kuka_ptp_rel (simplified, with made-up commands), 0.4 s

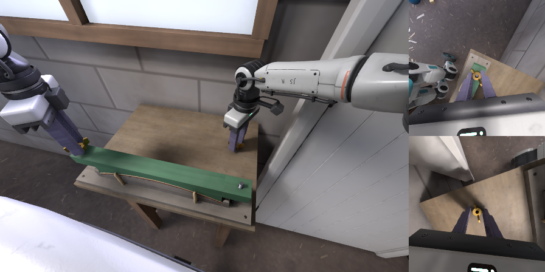R joints 101 -7 -124 56 -60 69 -13, 531 34 20, 0 -1 -100, -92 38 0, 37. L joints 134 98 -117 126 -84 108 -23, 293 425 136, -1 0 -100, 80 61 0, 23. Torso joints 285. Base. Head 18 48. Camera 145 25 472, 63 21 -74, 32 -95 0

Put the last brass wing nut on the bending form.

R: PTP_REL {A1 -0.44, A2 -0.12, A3 -0.20, A4 -0.27, A5 -0.10, A6 -0.26, A7 -0.05}
R: GRIP(0.3)
L: PTP_REL {A1 -0.39, A2 0.02, A3 -0.30, A4 -0.04, A5 -0.38, A6 -0.54, A7 -0.14}
L: GRIP(0.0)
